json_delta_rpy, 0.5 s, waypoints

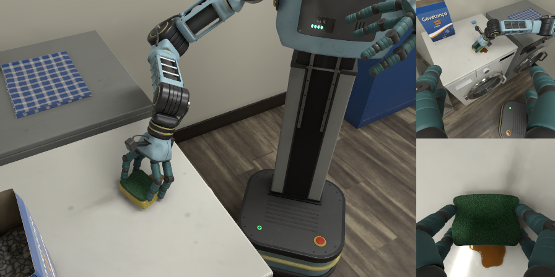R 553 -387 876, 44 -22 -87, -46 -89 0, 76, tips 19 -46 131, 19 47 131, -19 48 131, -19 -47 131. L 423 31 1241, 16 -80 -58, -98 -21 2, 112, tips 19 66 131, 19 -66 131, -19 -66 131, -19 66 131. Camera 1123 -67 1579, -72 -20 -66, -27 96 0

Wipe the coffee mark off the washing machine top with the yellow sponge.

{"right": {"position": {"x": -63.1, "y": 24.2, "z": -1.8}, "rotation": {"roll": 0.1, "pitch": 0.2, "yaw": 0.1}, "grip": 0.55, "thumb": {"thumb_x": 0.0, "thumb_y": 1.6, "thumb_z": 0.1}, "index": {"index_x": 0.0, "index_y": -3.7, "index_z": 0.1}, "middle": {"middle_x": 0.0, "middle_y": -3.9, "middle_z": 0.2}, "ring": {"ring_x": 0.0, "ring_y": 3.8, "ring_z": 0.5}}, "left": {"position": {"x": -0.3, "y": 0.3, "z": -0.3}, "rotation": {"roll": 0.0, "pitch": -0.1, "yaw": 0.0}}}
